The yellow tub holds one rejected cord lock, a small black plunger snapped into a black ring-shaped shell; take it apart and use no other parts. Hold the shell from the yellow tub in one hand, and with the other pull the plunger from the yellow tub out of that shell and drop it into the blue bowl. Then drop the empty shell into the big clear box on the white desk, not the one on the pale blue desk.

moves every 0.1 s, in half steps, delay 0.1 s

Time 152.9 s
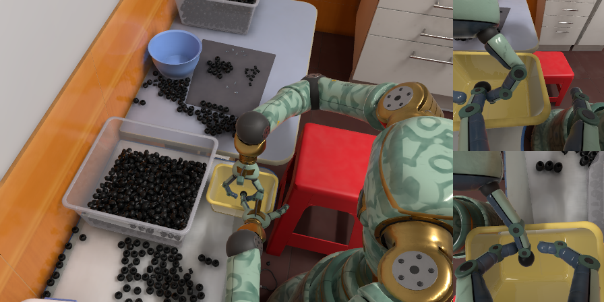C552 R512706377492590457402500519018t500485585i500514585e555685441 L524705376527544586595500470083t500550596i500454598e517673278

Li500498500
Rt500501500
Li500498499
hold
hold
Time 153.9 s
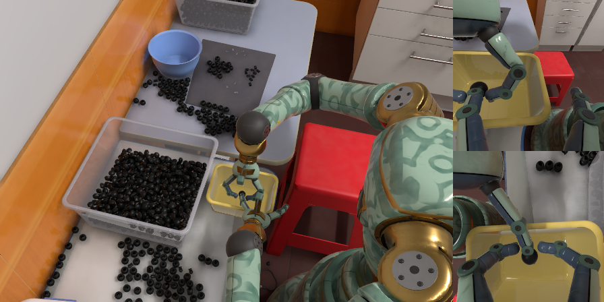C552 R512706377492590457402500519016t500486584i500513585e555685441 L524705376527544586595500470083t500550596i500451597e517673278

hold
hold
Rt500502500i500498500
Rt500506497i500490495
Rt500503500i500496500
Rt500507496i500489494 Li500501500
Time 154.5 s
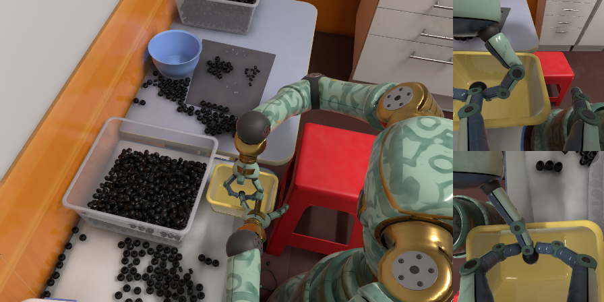C552 R512706377492590457402500519009t500490583i500509583e556685441 L524705376527544586595500470083t500550596i500451597e517673278

Rt500512491i500483486
Rt500513490i500482484
Rt500510493i500485489 Li500498499
Rt500506498i500491495
R501496502t500502500i500497499 Li500497499
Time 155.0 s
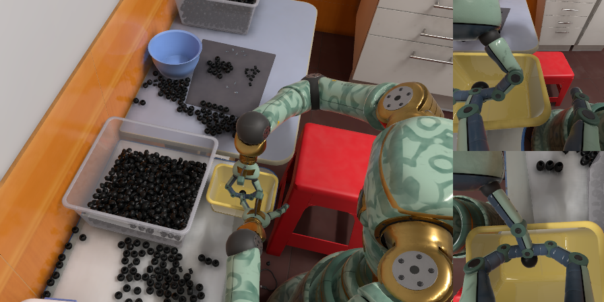C552 R512706377492590457402501519001t500493582i500505582e555685441 L524705376527544586595500470083t500550596i500452597e517673278

Rt500500501i500499500
Ri500500499
hold
Rt500499501i500502501
Ri500502501
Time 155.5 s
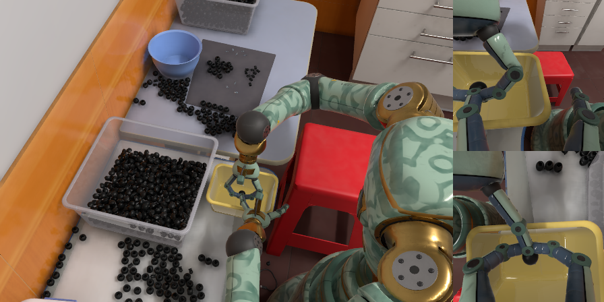C552 R512706377492590457402500519005t500492584i500507584e555685441 L524705376527544586595500470083t500550596i500450596e517673278

Ri500502501
L501498497
L500496496
Li500499500
R503498501t500501499 L503496497
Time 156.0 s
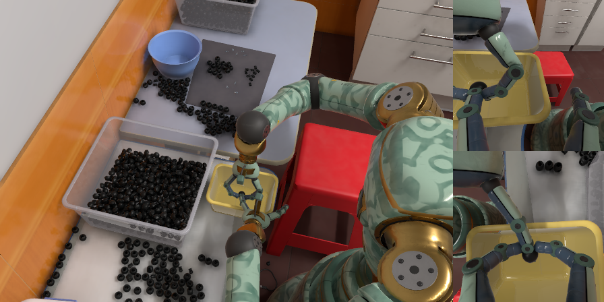C552 R512706377492590457402500519009t500490585i500510585e555685441 L524705376527544586595500470083t500550596i500451597e517673277

Ri500499500 L502496495
hold
Ri500498499
Ri500497499 L501498497
Rt500502499
Ri500497498
Rt500506496i500490494
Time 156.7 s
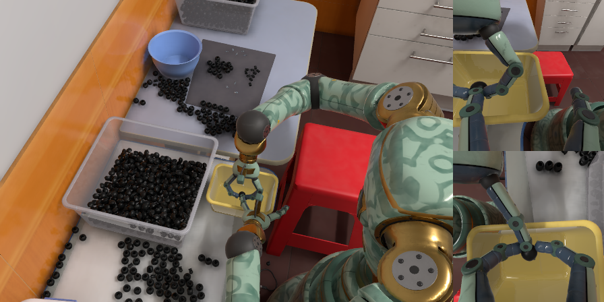C552 R512706377492590457402500519010t500490585i500511585e555685441 L524705375527544586595500470083t500550596i500451597e517673277

Rt500513490i500481485 L500496496
Rt500518483i500475474
Rt500518483i500476474 L499496494
Rt500518484i500477476 Li500497498
L500498489i500496497
Ri500478477 L500498489i500495497
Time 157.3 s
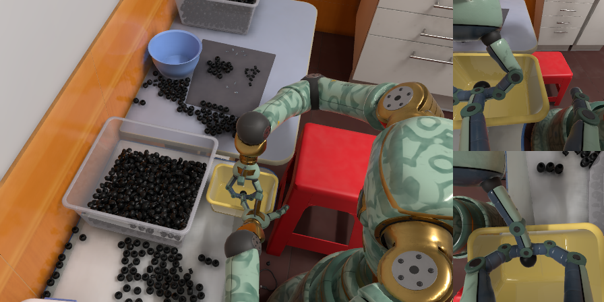C552 R513706376492590457402501519000t500495582i500503583e555685441 L524704376528543585595500469083t500550596i500453598e517673277

Rt500516485i500478476 Li500495497
Rt500517485 Li500494498
Ri500477475
Rt500517484i500477473
Rt500517483
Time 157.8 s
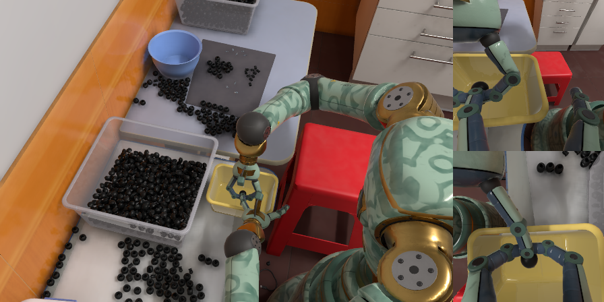C552 R512706376492590457402500519000t500496583i500503584e555685441 L524704375529543585595500468083t500550596i500452597e517673277

Rt500518482i500477472 L499498487i500494497
L498498486
Li500494497
Rt500518481i500477470 L496498486i500494497
L496498485
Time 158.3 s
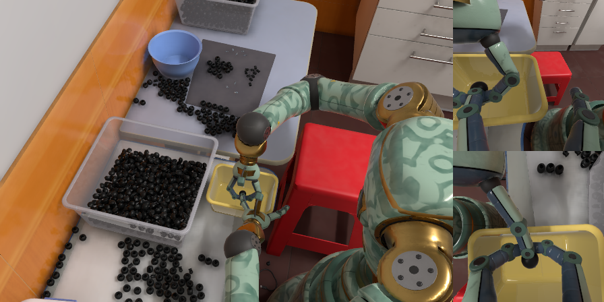C552 R513706376492590457402500519000t500496584i500502585e555685441 L524704375529543585595500468083t500550596i500451597e518673277

L497498484
R500498511t500518482i500477472
Rt500517483i500478473
Rt500516484i500479476
Rt500515486i500480479
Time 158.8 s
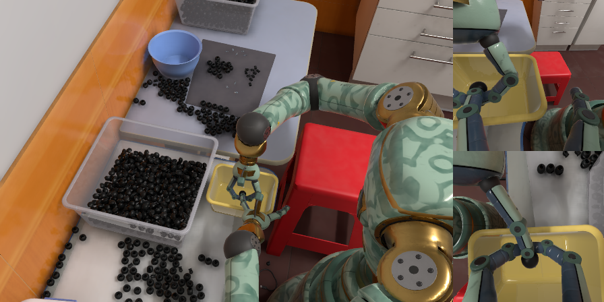C552 R512706376492590457402500519000t500496585i500502586e555685441 L524704375530543585594500467083t500550596i500450596e518673277

hold
Rt500514487i500481481 L496498485
Rt500511491i500485487
Ri500486488 L496498485
Rt500510492i500487489 L495498483i500495498
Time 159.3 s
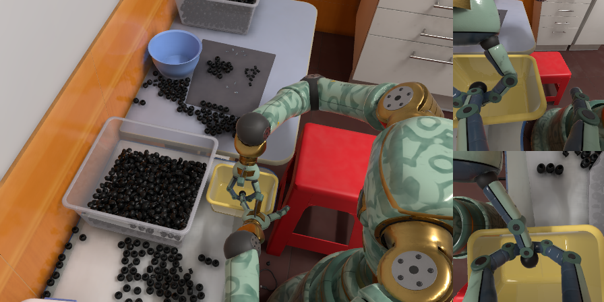C552 R512706376492590457402501519000t500496586i500502586e555685441 L524703375530543585594500467083t500550596i500450596e518673276

R501496513i500488490 Li500495498
R501496513t500509493i500489491
Rt500508494i500491492 L496498485
Rt500521476i500476465
Ri500476464 Li500495497
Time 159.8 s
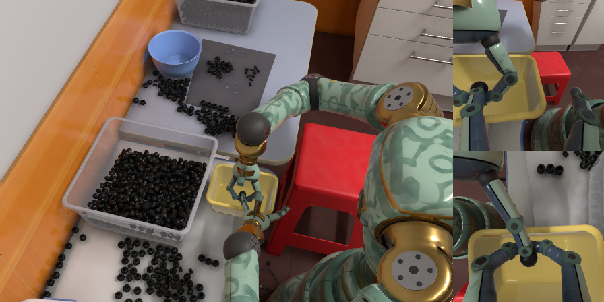C552 R512706376492590456402501519000t500496587i500502587e555685441 L524703374530543585594500467083t500550596i500451597e518673276

Rt500502498i500499498 L496500485
hold
hold
Rt500523473i500474461 L495500489
Rt500524471i500471459 L498504496
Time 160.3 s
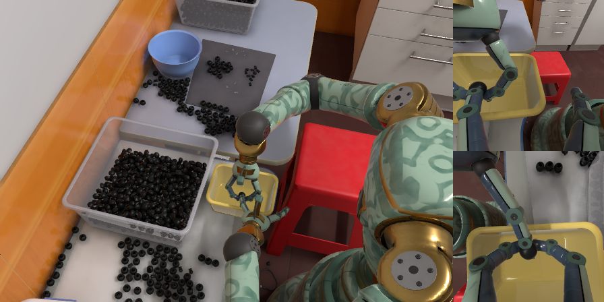C552 R512706377492590457402501519002t500494588i500507589e555685441 L524703373529543585595500468083t500550596i500449596e518673275

Rt500519478i500475465 L502506506
Ri500475466 L504506509i500503501
R503496497 L504506509i500505502
L505506511i500506503
Rt500499499i500499499 L506506513i500508504
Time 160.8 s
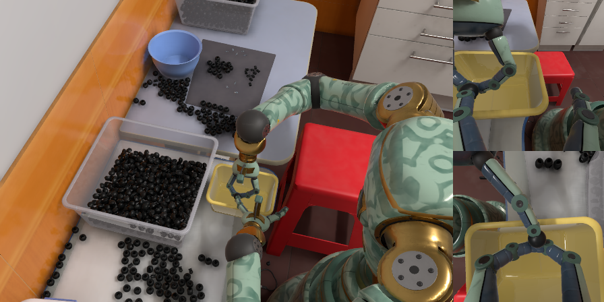C552 R512706378492590457402501520000t500500585i500503586e556685442 L523704374526544586596501471083t500550596i500444592e518672275

L507506512i500509505
L507506510i500511506
Rt500512489i500479481 Li500514507
Rt500516483i500473468 Li500517508
Rt500511490i500477478 Li500518508
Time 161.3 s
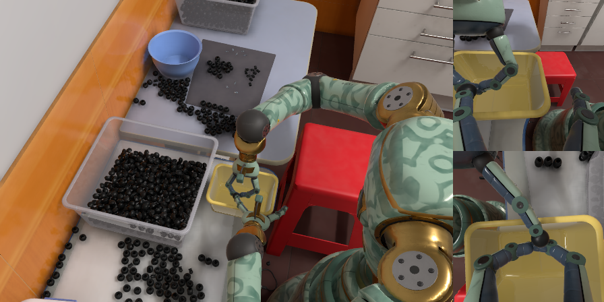C552 R512706378492590457402501520000t500500584i500506587e556685442 L523704374524543587596502472083t500550596i500442592e518672276

Rt500507494i500483487 Li500519509
Rt500505495i500487490 Li500520508
Rt500496498i500497495 Li500521508
Rt500486499i500509498 Li500522508
Rt500483500i500514499 Li500523508
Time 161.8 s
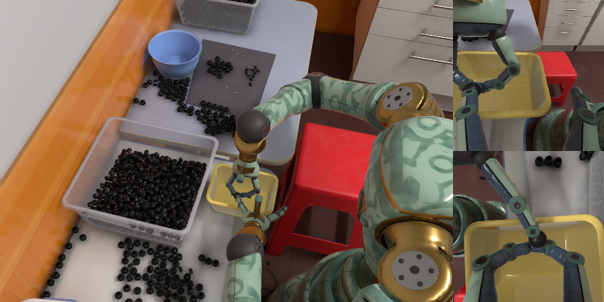C552 R512707378492590457402501520000t500497584i500505586e556685442 L523704374524543587596502473083t500550596i500445594e518672275

Ri500514499 Li500525508
Rt500494500i500512498 Li500528509
Li500531509
Ri500508498 Li500534510
Li500536509
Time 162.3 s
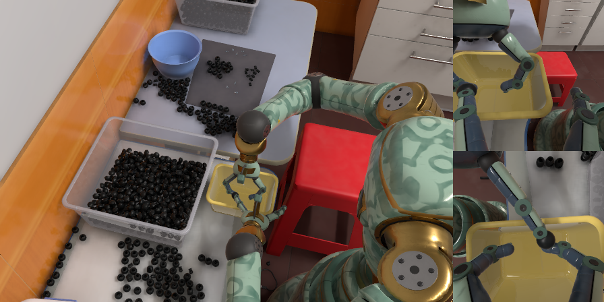C552 R513707378493590457402501520025t500481584i500517585e556685442 L523704375524543587596502472083t500550596i500441592e518672276

Rt500501500 Li500538509
Ri500505499 Li500540509
Li500541508
Li500542508
hold
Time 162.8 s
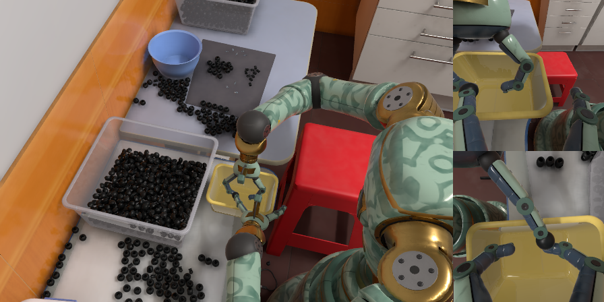C552 R513707378493590457402501520024t500482584i500517584e556685442 L523704375524543587596502473083t500550596i500443593e518672276

Ri500505500 Li500542507
hold
hold
hold
hold
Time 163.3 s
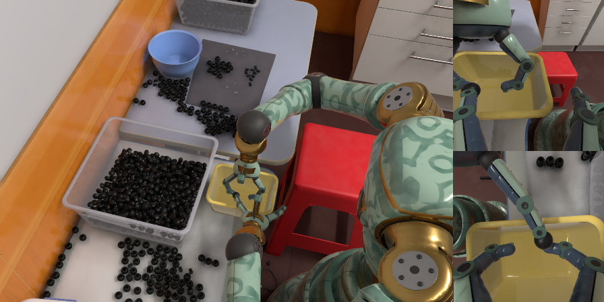C552 R513707378493590457402501520024t500482584i500517584e556685442 L523704375524543587596502473083t500550596i500444594e518672276

Ri500504500 L512504503
L511502500
Ri500505501 L510500498
L509498496
Rt500502500i500499501 L506494493i500518500
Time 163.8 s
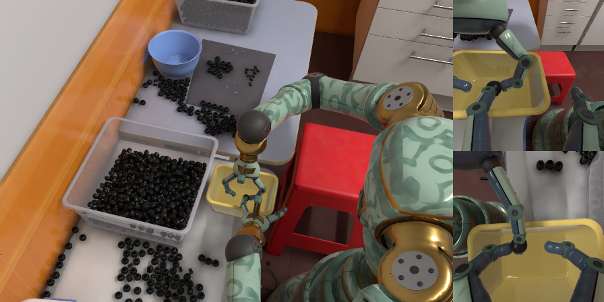C552 R513706377492590457402501519031t500479585i500520585e556685442 L523704374525544586596501471071t500550596i500467601e518672275

Rt500505499i500497500 L505494491i500512501
Rt500506499i500496500 L504494489i500508501
Rt500507498 L504492489i500504501
Rt500507498 Li500500501
L503498497i500496499
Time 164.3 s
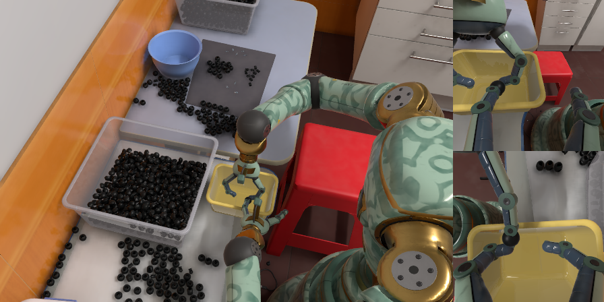C552 R513706377492590457402500519026t500481585i500518585e556685441 L523703371527544586596500470070t500550596i500469602e520672273

Li500495499
Li500493498
Rt500501499 Li500492498
Rt500499500 Li500492497
Rt500497501 Li500492497
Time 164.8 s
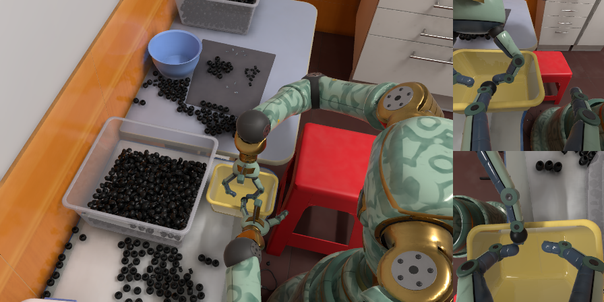C552 R512706377492590457402500519020t500486583i500517585e556685441 L523703371527544586595500470080t500550596i500458600e520672273

Rt500497501 Li500493497
Li500494498
Li500495498
R502498504 Li500497499
R504494514
